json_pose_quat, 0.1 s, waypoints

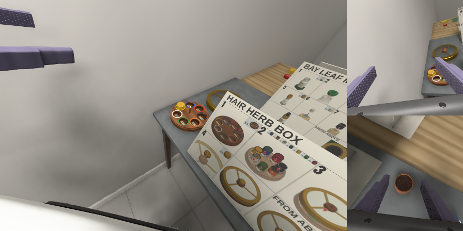R 436 -816 69, 53 -25 -81, -44 -90 0, 68. L 360 294 449, 88 -38 -29, -45 -85 -25, 128. Base. Camera 147 15 519, 66 12 -74, 18 -98 0
{"right": {"position": [0.436, -0.816, 0.069], "rotation": [0.068, 0.928, -0.214, 0.299], "gripper": 0.068}, "left": {"position": [0.360, 0.294, 0.449], "rotation": [0.043, 0.758, -0.266, 0.594], "gripper": 0.128}, "base": [0.000, 0.000, 0.000]}

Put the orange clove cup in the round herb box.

{"right": {"position": [0.443, -0.816, 0.049], "rotation": [0.067, 0.928, -0.212, 0.300]}}
